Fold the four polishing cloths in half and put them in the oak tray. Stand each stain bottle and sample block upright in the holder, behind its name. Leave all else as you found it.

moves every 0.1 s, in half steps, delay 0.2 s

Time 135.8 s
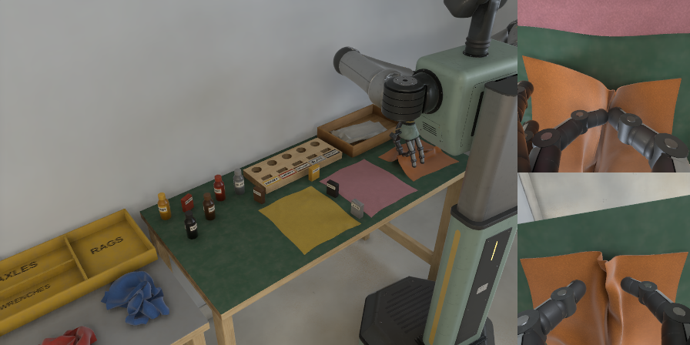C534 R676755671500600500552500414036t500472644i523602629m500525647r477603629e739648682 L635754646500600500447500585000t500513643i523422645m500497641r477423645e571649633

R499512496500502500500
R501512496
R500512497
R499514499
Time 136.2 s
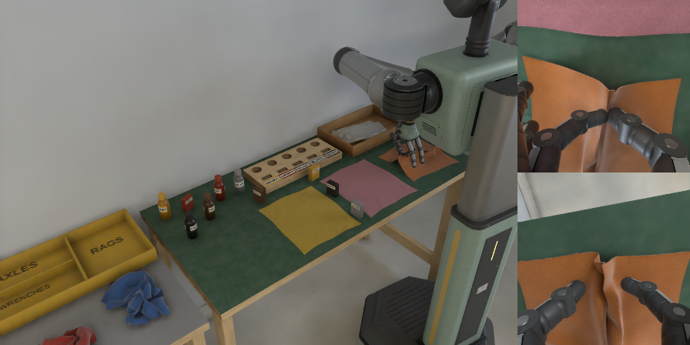C534 R676758670501600499550499414036t500472644i523602629m500525647r477603629e738650683 L635754646500600500447500585000t500513643i523422645m500497641r477423645e571649633

R500514497
R500512497
R500510497
R500506497
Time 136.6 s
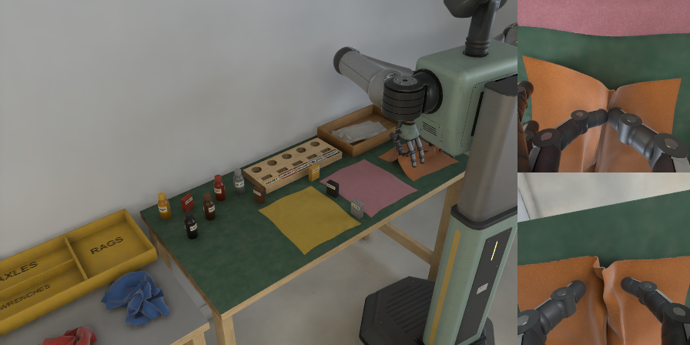C534 R676761670501600499550499414036t500472644i523602629m500525647r477603629e737652683 L635754646500600500447500585000t500513643i523422645m500497641r477423645e571649633

R500504497
hold
hold
hold
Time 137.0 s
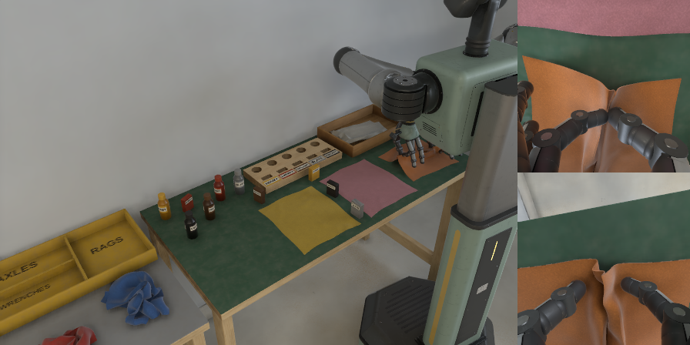C534 R676763670500600499551499414036t500472644i523602629m500525647r477603629e737653683 L635754646500600500447500585000t500513643i523422645m500497641r477423645e571649633

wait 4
Rt500502501m500496500
Rt500504501m500494500
Rt500504500
Rt500505500m500494500
Rt500506500m500494500
Rm500494500
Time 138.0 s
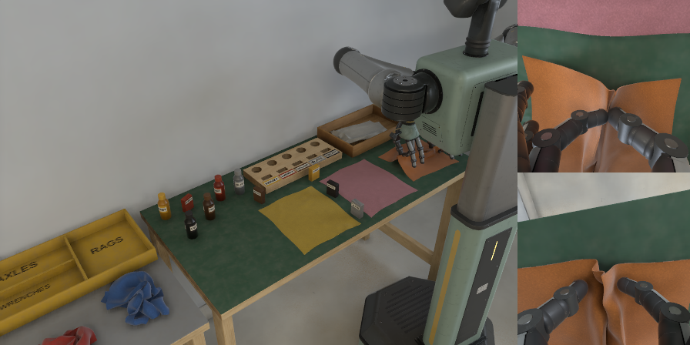C534 R676763670500600499551499414028t500475645i523602629m500521647r477603629e737653683 L635754646500600500447500585000t500513643i523422645m500497641r477423645e571649633

Rt500505500m500494500
Rt500505500m500494500
Rt500505500m500494500
Rt500505500m500494500
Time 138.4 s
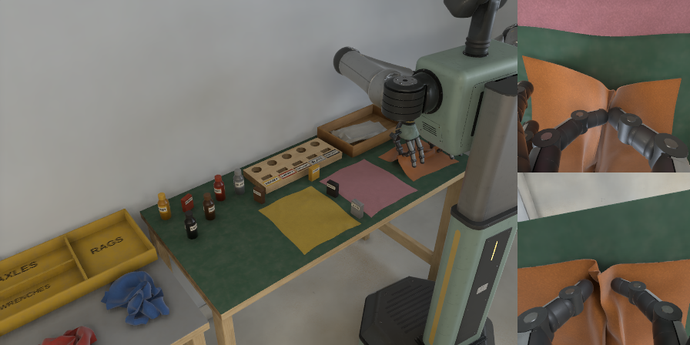C534 R676763670500600499551499414017t500480645i523602629m500514647r477603629e737653683 L635754646500600500447500585000t500513643i523422645m500497641r477423645e571649633

Rt500505500m500494500
R497500497t500505500m500494499
Rt500505500m500493499
R499500499t500506500m500493499
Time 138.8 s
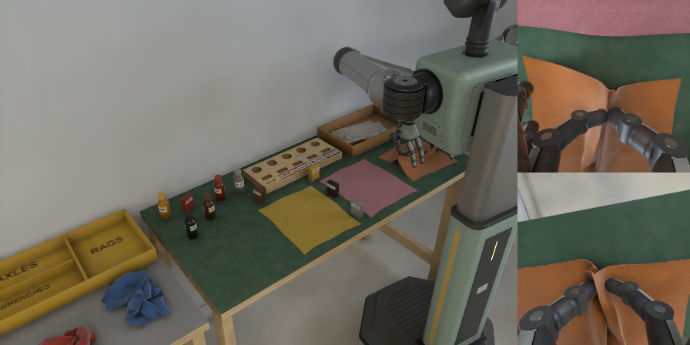C534 R676763670500600499551499414005t500486645i523602629m500508647r477603629e737653683 L635754646500600500447500585000t500513643i523422645m500497641r477423645e571649633

R500500497t500506499
R500502497t500506497m500490495
Rt500520490i500498502m500470482r500496504
R500500497t500531481i500496504m500456466r500494505
Rt500535477i500494505m500452458r500494505
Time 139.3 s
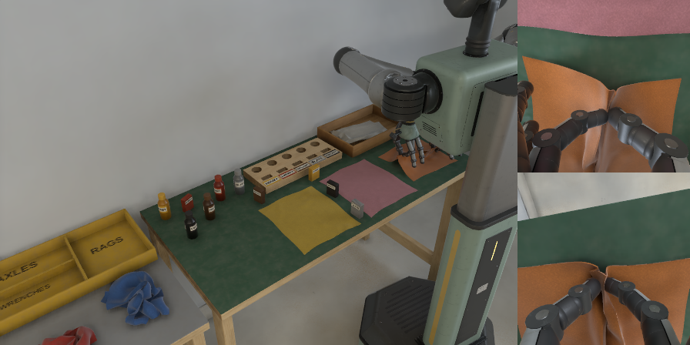C534 R676763670500600499551499414000t500488646i523602629m500506648r477603629e737653683 L635754646500600500447500585000t500513643i523422645m500497641r477423645e571649633

Ri500494505m500452459r500494505
Ri500494505r500494505
Ri500493505r500493505
Ri500493505r500494504
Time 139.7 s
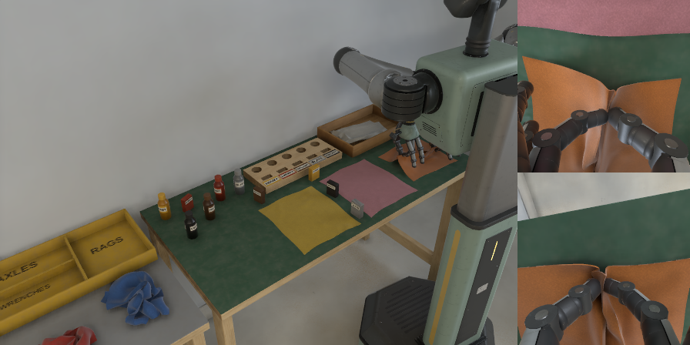C534 R676763670500600499551499414000t500489646i523597634m500505647r477597634e737653683 L635754646500600500447500585000t500513643i523422645m500497641r477423645e571649633

Ri500493504
Ri500493504r500495503
Ri500493504r500495503
Ri500493504r500495503
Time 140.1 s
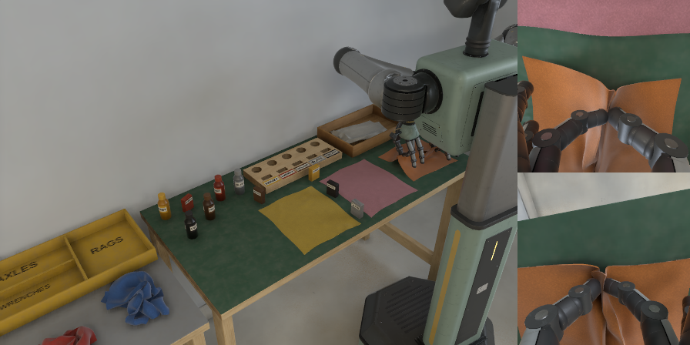C534 R676763670500600499551499414000t500489646i523589639m500505647r477589640e737653683 L635754646500600500447500585000t500513643i523422645m500497641r477423645e571649633

Ri500493503
Rr500497501
Ri500497501
Rr500498501
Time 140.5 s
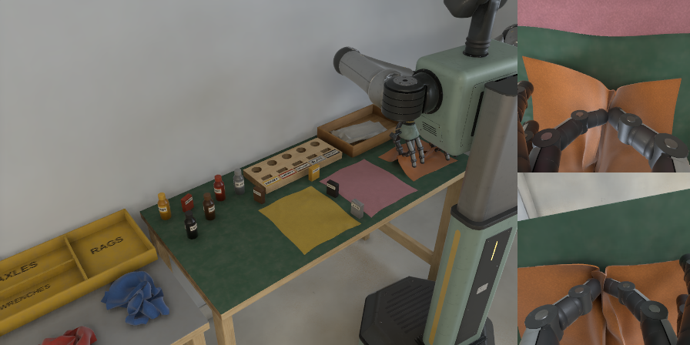C534 R676763670500600499551499414000t500489646i523581644m500505647r477584643e737653683 L635754646500600500447500585000t500513643i523422645m500497641r477423645e571649633

Rr500496501
Rr500496502
hold
hold
hold
Rr500499500
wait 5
R500498497 L500496497
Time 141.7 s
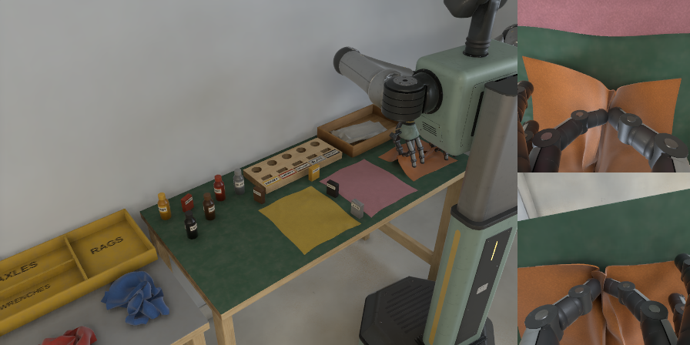C534 R676763670500600499551499414000t500489646i523578645m500505647r477577645e737653683 L635754646500600500447500585000t500513643i523422645m500497641r477423645e571649633

R500494497 L500494497
R499488499 L499490499
R499484499 L497486497
R499480499 L499482496
R499476499503498500500 L500480497
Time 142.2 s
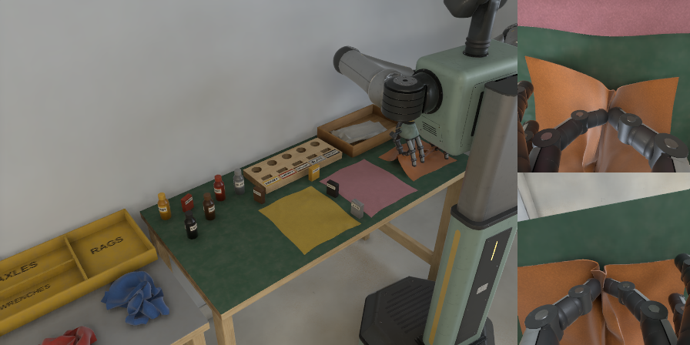C534 R676761670500600499551499414000t500489646i523578645m500505647r477577645e737653683 L635753646500600500447500585000t500513643i523422645m500497641r477423645e571648633

R499470499 L499476499m500533476
R499466499500498500500 L499474499
R497462497 L499470499t500472483
R499460499500498500500 L499468499m500534475
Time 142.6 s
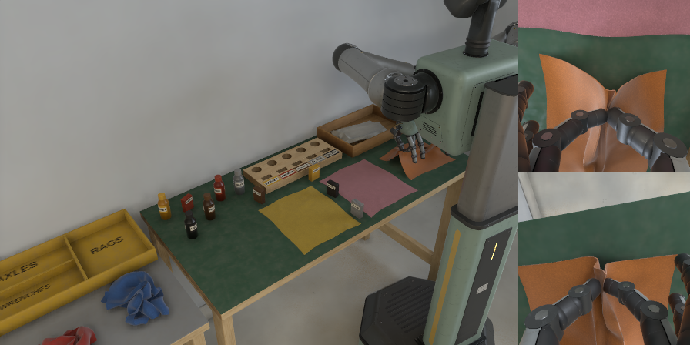C534 R676756671500600500551500414000t500489646i523578645m500505647r477577645e738650683 L635748646500600500447500585000t500511643i523422645m500497642r477423645e570645633

R499458499 L497466497m500534474
R496454499500498500500 L497462500500498500500t500472483e500460497
R496452501500496500500 L496462501e501446496
R494454503 L494462500e500456494
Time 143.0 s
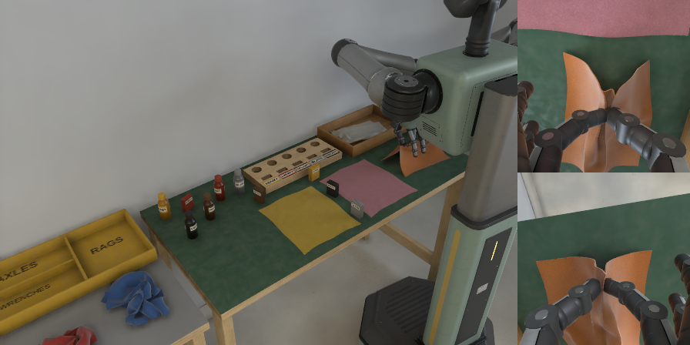C534 R676747671500600500552500415000t500489646i523578645m500505647r477577645e740646682 L635741646500600500446500584000t500510643i523422645m500497642r477423645e569641632

R493454504500498500500 L494462500500498500500e497472494
R491452506501498499500 L496462501e497476494
R490454507501498499500e494462500 L496462501500498500500e497476494
R491454506500498500500e493454499 L494462500500498500500e499462490
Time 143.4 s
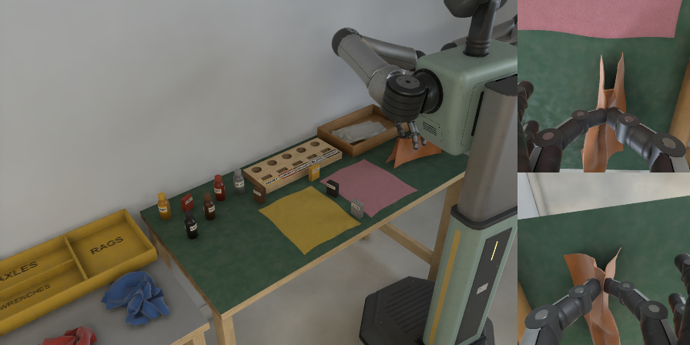C534 R675737672500600500554500416000t500489646i523578645m500505647r477577645e741641681 L634733647500600500445500584000t500510643i523422645m500497642r477423645e569632631

R490452504500496500500e494460497 L493462501500498500500e502450487
R490454504e494462497 L496462501500498500500e500458489
R491456506e496460496 L496462501
R491458506500498500500e497466494 L494466500500498500500
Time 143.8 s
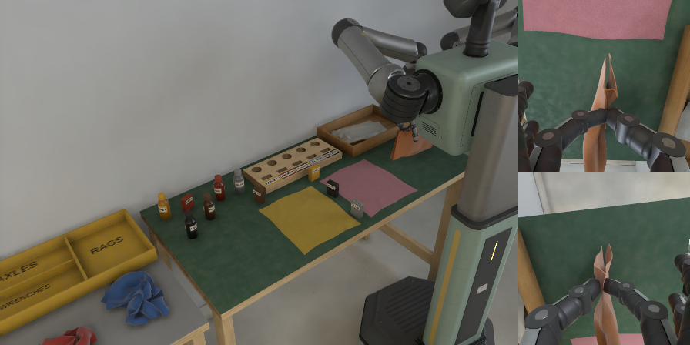C534 R673727673500600501556500417000t500489646i523578645m500505647r477577645e740633681 L633725648500600500444500583000t500510643i523422645m500497642r477423645e568623629

R491460506e497474494 L494468500
R493466504499498499500e496474496 L497470500500498500500
R494470503e496474496 L497474500
R496474501500498500500e497476494 L497480500
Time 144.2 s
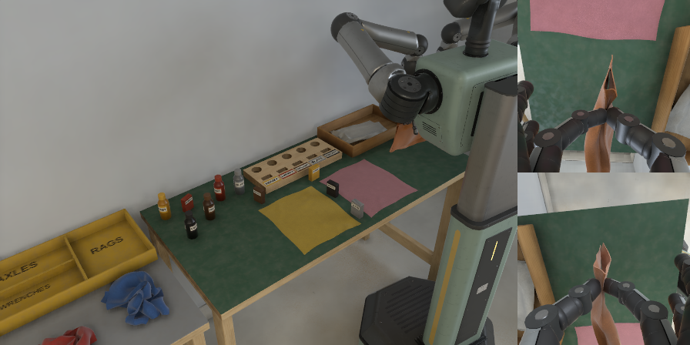C534 R671719675500600500557500418000t500489646i523578645m500505647r477577645e740625679 L632718648500600500443500582000t500510643i523422645m500497642r477423645e567618627

R496478501e497480494 L497482500
R494482500 L497486497500498500500
R497488500 L497490497
hold
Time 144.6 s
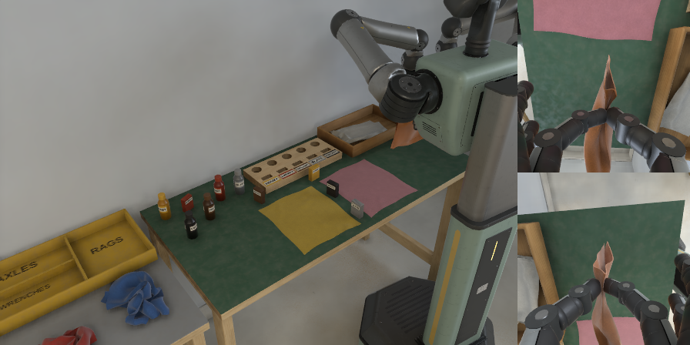C534 R670713676500600500558500418000t500489646i523578645m500505647r477577645e739620678 L632714649500600500443500582000t500510643i523422645m500497642r477423645e567615625

hold
L500500497
R499498496
hold
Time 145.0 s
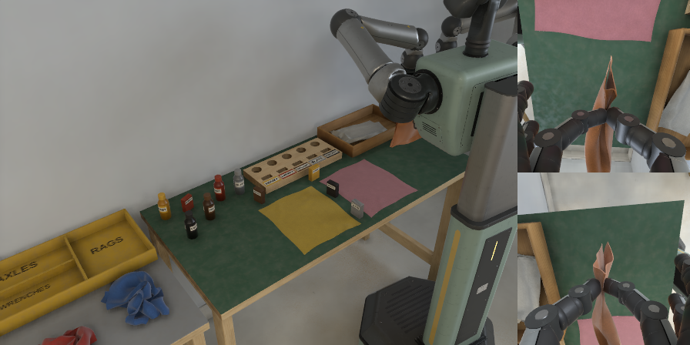C534 R670713676500600500558500418000t500489646i523578645m500505647r477577645e739619678 L631713649500600500442500581000t500510643i523422645m500497642r477423645e566615625

hold
L499500496
hold
hold
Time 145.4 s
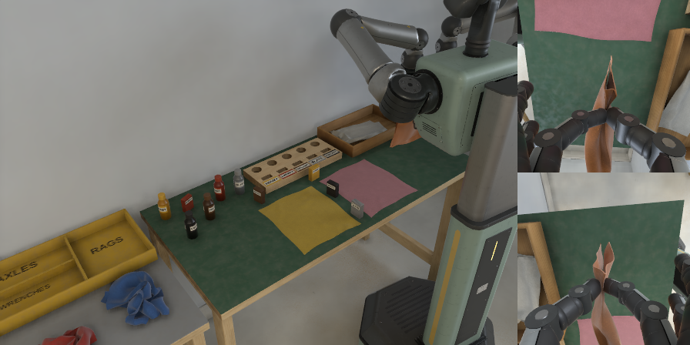C534 R670713676500600500558500418000t500489646i523578645m500505647r477577645e739619678 L631713649500600500442500581000t500510643i523422645m500497642r477423645e566615625

L500498497
hold
hold
hold
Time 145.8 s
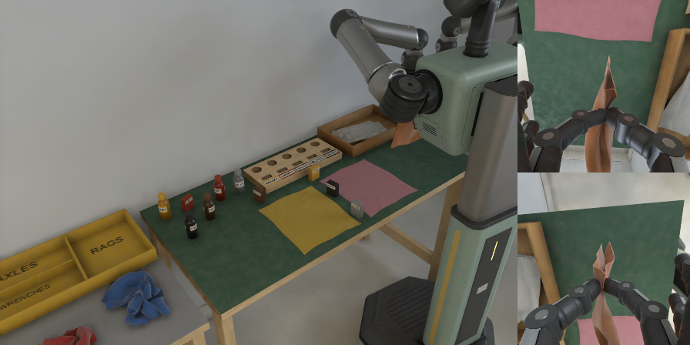C534 R670713676500600500558500418000t500489646i523578645m500505647r477577645e739619678 L631713649500600500442500581000t500510643i523422645m500497642r477423645e566615625

hold
hold
R494498503 L496498501
R489498508501500501500 L489498508
R483498517 L481498515501500501500
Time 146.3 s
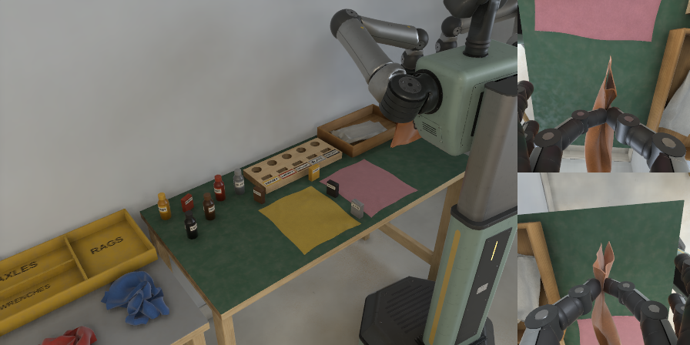C534 R670713676500600500558500418000t500489646i523578645m500505647r477577645e739619678 L631713649500600500442500581000t500510643i523422645m500497642r477423645e566615625

R476498524503500500500 L476500524
R469498531504500501500 L470498532503500500500
R464498538 L464498538504500501500
R459498546503500503500 L457498545
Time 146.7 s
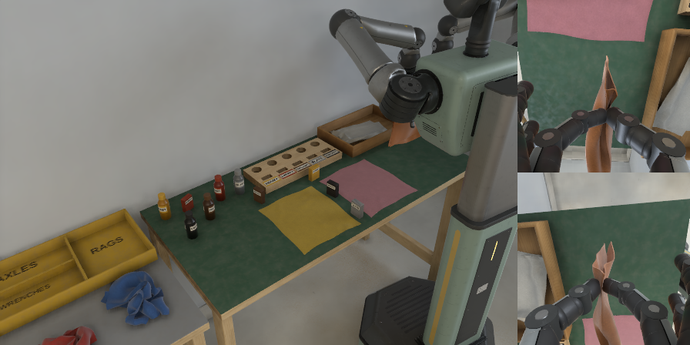C534 R667713680500600501558501418000t500489646i523578645m500505647r477577645e736619679 L628713653499600500442499581000t500510643i523422645m500497642r477423645e565615625

R454498550504500501500 L453498549503500503500
R454496550506500503500e453492512 L453498549504500504500
R451496550e455492511 L451498550506500503500
R454496550504500504500e456496509 L454496550504500501500
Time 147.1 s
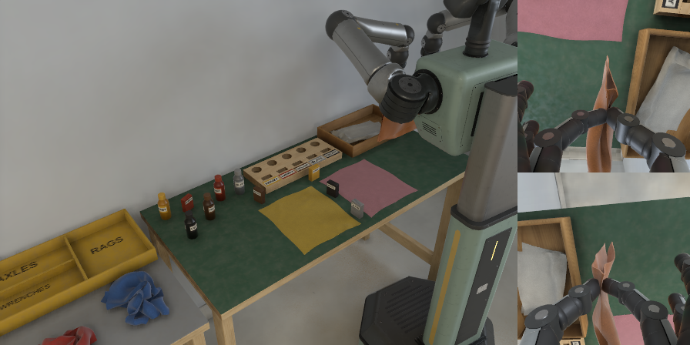C534 R658712691498600503558503418000t500489646i523578645m500505647r477577645e728619682 L619713663498600502442497581000t500510643i523422645m500497642r477423645e562615623

R453498552506500503500 L453496552503500503500
R453498552506500503500 L454496550504500504500
R451498553 L451498550506500503500e506500503
R453496552504500501500 L451498550504500501500
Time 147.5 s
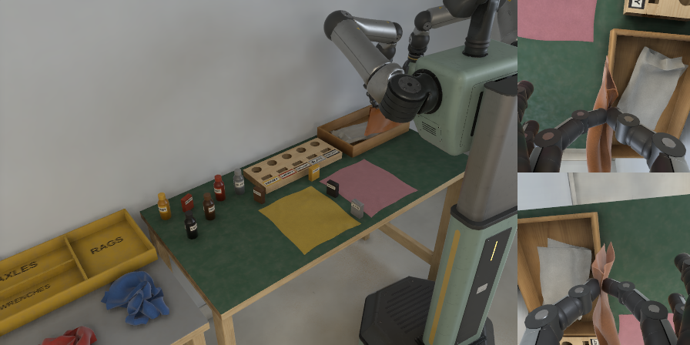C534 R648712703496600505558507418000t500489646i523578645m500505647r477577645e718617684 L609713675496600505442494581000t500510643i523422645m500497642r477423645e562615623

R451496550506500503500 L450496552506500503500
R451498550506500503500 L453498552t500473483m500534474
R454498550506500503500 L454498550503500503500
R464500541 L464500541503500503500t500502503i500475484m500494505r500475484
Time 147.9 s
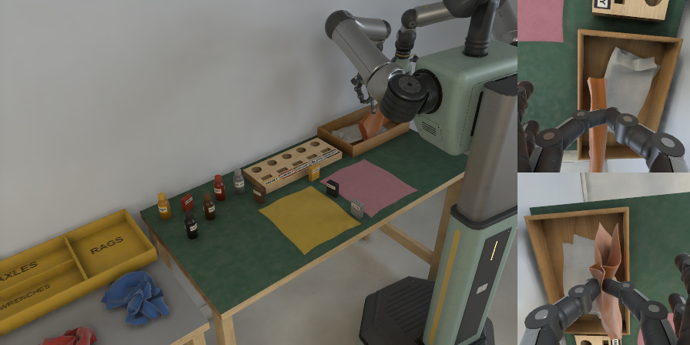C534 R637712715495600508558509419000t500489646i523578645m500505647r477577645e707618686 L598713687495600508442491581000t500509642i523422645m500498642r477423645e562615624

R483498520503500503500 L481500518t500500503m500497505
Lt500499502r500480486
Lt500496500m500501501
Lt500489495i500499499m500515492r500499499
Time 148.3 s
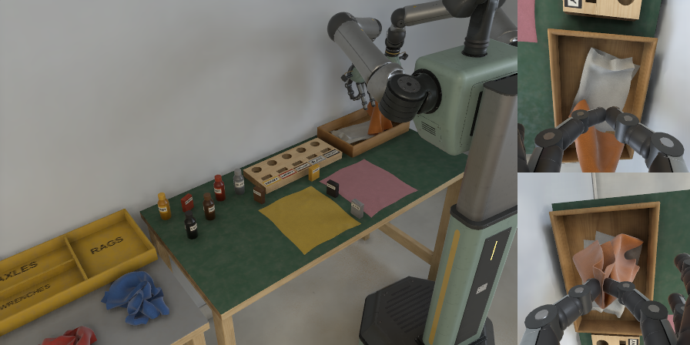C534 R629712724493599510557512419000t500489646i523578645m500505647r477577645e699620686 L591713696493599509443489581000t500510645i523404635m500495645r477405635e565617625

Lt500477487i500503503m500533478r500503503
Lt500477487i500507506m500533478r500507506
Lt500484491m500523486
Lt500491495i500507505m500514493r500508506
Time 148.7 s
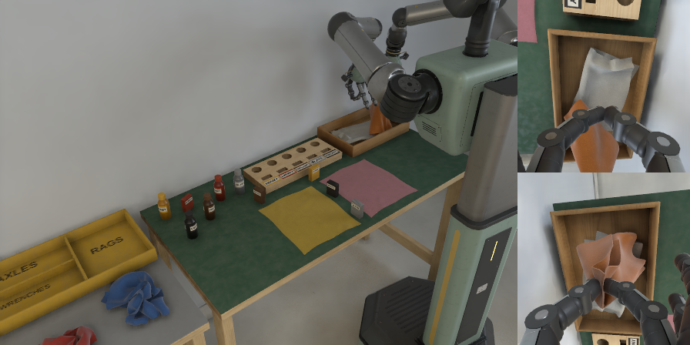C534 R630712723493599510557512419000t500489646i523578645m500505647r477577645e700620686 L591713696493599509443488581000t500508645i523399630m500496646r477399631e565617625

Lt500498498i500508506m500504498r500508506
Lt500500499m500501499
Lr500502501
Lt500499499i500498498r500497498
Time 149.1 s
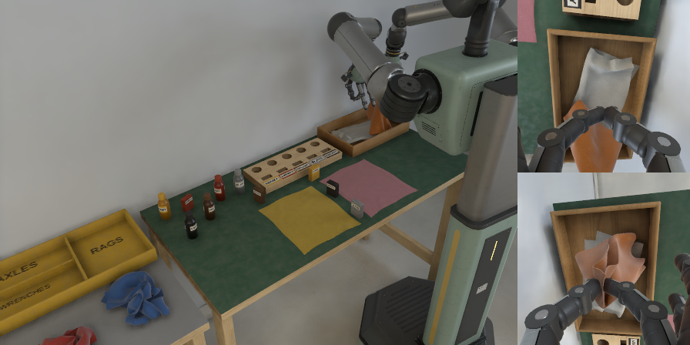C534 R630712724493599510557512419000t500489646i523578645m500505647r477577645e700620687 L591713696493599509443488581000t500508644i523407637m500496646r477408638e565617625

Li500496497r500495496
Li500495496
Lr500495496
Li500495496
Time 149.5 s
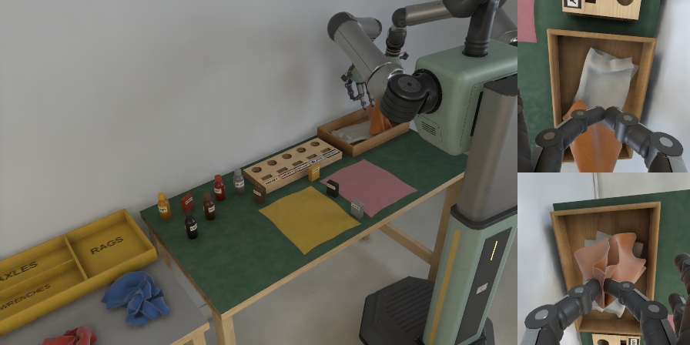C534 R630712724493599510557512419000t500489646i523578645m500505647r477577645e700620686 L591713696493599509443488581000t500510644i523410639m500495646r477410639e565617625

Lt500498499
hold
Lm500503499
hold
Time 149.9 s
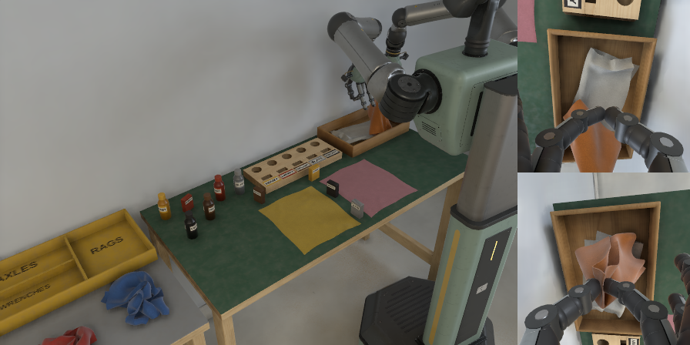C534 R630712724493599510557512419000t500489646i523578645m500505647r477577645e700620687 L591713696493599509443488581000t500510644i523409639m500495646r477409639e565617625

hold
hold
R500492497 L499498493t500499499m500502499
R500486497 L497498489499500499500t500506501i500493494m500493501
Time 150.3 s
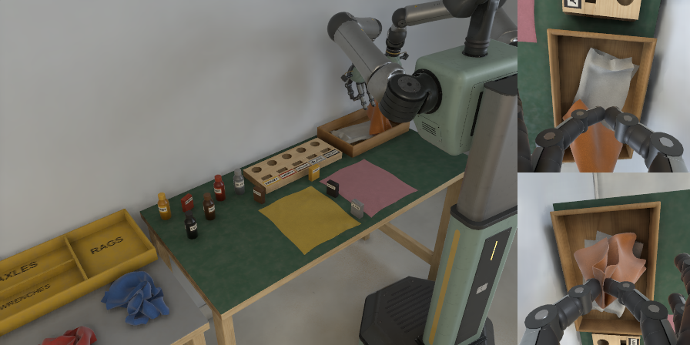C534 R630712724493599510557512419000t500489646i523578645m500505647r477577645e700620687 L591713696493599509443488581000t500510644i523409639m500495646r477409638e565617625

R499478496 L495498483t500518501i500494495m500480502r500490492
R499470496 L495498477499500499500t500523501i500493495m500475501r500491493
R500462494 L492498472497500497500i500488490r500493494
R501456496 L489498466496500496500t500511499r500496497
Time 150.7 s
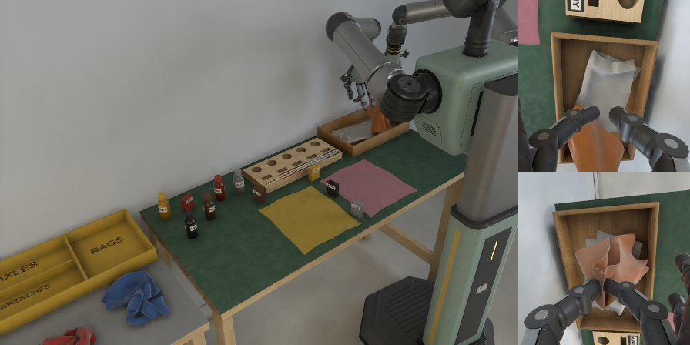C534 R630709724493599510557512419000t500489646i523578645m500505647r477577645e700618686 L590713694494599509443489581017t500518645i523408638m500484647r477405636e563617624

R501448496 L489498460494500497500i500493494r500496496
R499442496 L488498456494500497500t500501500i500498498m500499500
R500436494e489464486 L488498453494500494500
R500436492e487452479 L489498452494500494500m500501500
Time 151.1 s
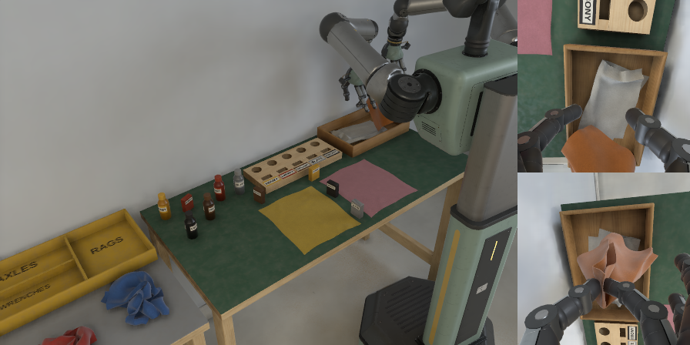C534 R630699723493599510557513419000t500489646i523578645m500505647r477577645e701614685 L588713687496600505442493582046t500532645i523397629m500469647r477399631e558616621

R502446482e495460480 L492500452494500497500t500499500
R505454473 L495500449494500497500
R509470460 L499500450
R509482449499500499500e513480487 L502502451499500499500
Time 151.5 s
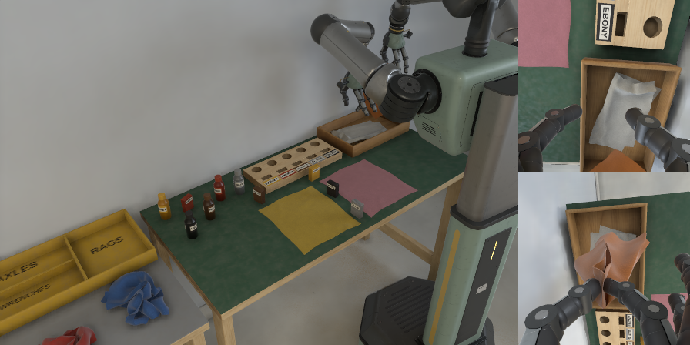C534 R630686721493599510557513419000t500489646i523578645m500505647r477577645e701605680 L586713677499600501442498582045t500532645i523397629m500470647r477398629e551615617

R509490438e514474483 L506504449
R508494431e519482487 L508504448
R509498429e521492496 L508504448
R511498431e520496497 L509504449
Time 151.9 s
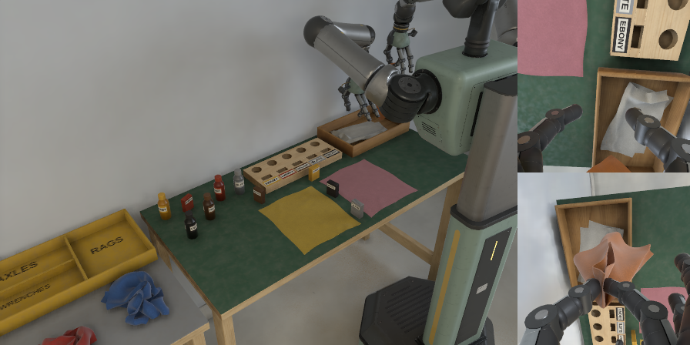C534 R632683709493599510557512419000t500489646i523578645m500505647r477577645e705600677 L587714666500600500442500582044t500532645i523397629m500470647r477398629e544615612

R509498432e516496496 L510504451
R509498432e516496496 L509504452
R509498432499500501500e513496496 L508502451
R509498429 L510504448
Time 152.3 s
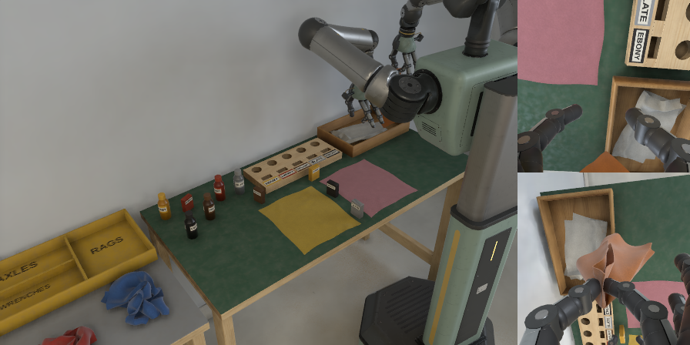C534 R634683695493599511557512419000t500489646i523578645m500505647r477577645e710598676 L589715655500600501442499582044t500532645i523397629m500470647r477398629e540615608

R511500431 L509504449
R508502431 L509504449
R503506432497498500500 L509504449
R502508434496498499500 L510504451e492498489
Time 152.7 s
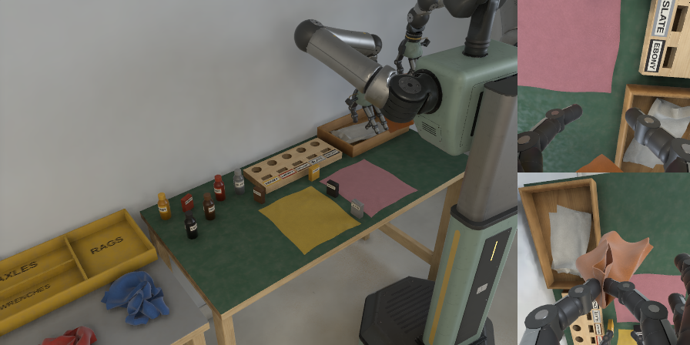C534 R636684680493599511557513419000t500489646i523578645m500505647r477577645e714597675 L590716645500600500442499582044t500532645i523397629m500470647r477398629e536615604

R502512434497500497500 L510504451499500499500e492496489
R501514435 L508502451
R498514438497500500500e477494497 L508502453
R498514443496500499500 L509504458
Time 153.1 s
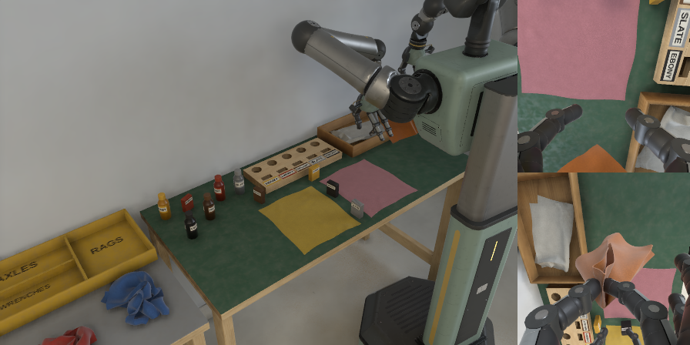C534 R637686666494599510557511419000t500489646i523578645m500505647r477577645e712596674 L592717634500600500442500582044t500532645i523397629m500470647r477398629e534615601

R499510450 L509502463
R499510456 L506502469
R499508465497500500500 L506502475
R500506472 L504500479
